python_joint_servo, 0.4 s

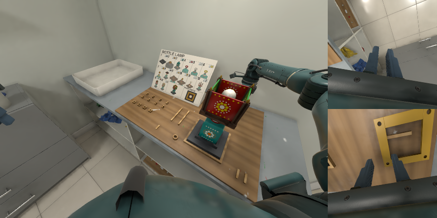R joints 92 54 -108 40 -72 85 -59, 514 -545 97, -7 9 -99, 68 -73 -12, 38. L joints 115 73 -91 109 -75 109 -133, 380 359 293, 0 0 -100, -15 99 0, 16. Torso joints 355. Base. Head -12 43. Camera 111 -17 509, 72 -15 -68, -21 -98 0
right.servo_j([1.603, 0.944, -1.886, 0.704, -1.263, 1.492, -1.022])
right.gripper.move(0.038)
left.servo_j([2.008, 1.281, -1.580, 1.910, -1.306, 1.909, -2.315])
left.gripper.move(0.016)
torso.move(0.355)
base.move(0.000, 0.000, 0.000)
head.move(-0.208, 0.749)

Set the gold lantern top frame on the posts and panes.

right.servo_j([1.547, 0.890, -1.875, 0.570, -1.241, 1.480, -1.080])
